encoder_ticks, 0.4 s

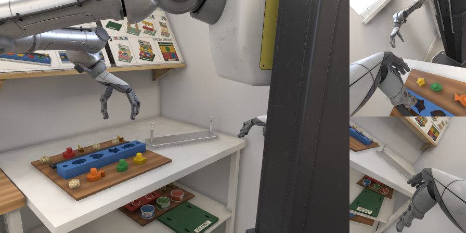R joints -34 13 -29 133 -4 -41 1, 357 -159 62, 31 12 -94, 88 33 34, 104, tips 9 -10 133, 25 112 135, 7 113 135, -11 113 131. L joints 12 77 -23 128 104 -68 -60, 408 328 186, 1 -1 -100, 15 99 0, 71, tips 11 -7 134, 25 -94 136, 6 -95 136, -11 -95 131. Torso joints 902. Base. Camera -485 400 415, 93 -27 -25, -28 -96 2
1663,2192,1721,3562,2005,1581,2058,104,9,-10,133,25,112,135,7,113,135,-11,113,131,2183,2920,1784,3501,3234,1280,1364,71,11,-7,134,25,-94,136,6,-95,136,-11,-95,131,902,0,0,2048

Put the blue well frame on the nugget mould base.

1663,2192,1721,3562,2006,1581,2058,104,9,-10,133,25,112,135,7,113,135,-11,113,131,2230,2879,1731,3472,3249,1165,1202,71,12,-7,134,25,-95,136,6,-95,135,-11,-95,131,902,0,0,2048
